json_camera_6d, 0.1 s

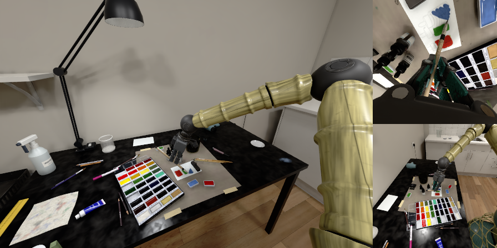R -62 189 723, -33 82 46, -22 41 -88, 10. Base. Camera 561, 0 -91 -42
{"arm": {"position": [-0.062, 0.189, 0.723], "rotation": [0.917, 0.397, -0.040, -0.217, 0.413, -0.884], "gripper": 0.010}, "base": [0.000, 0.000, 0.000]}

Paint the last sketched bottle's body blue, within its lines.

{"arm": {"position": [-0.061, 0.182, 0.738], "rotation": [0.917, 0.396, -0.040, -0.215, 0.410, -0.887], "gripper": 0.000}, "base": [0.000, 0.000, 0.000]}
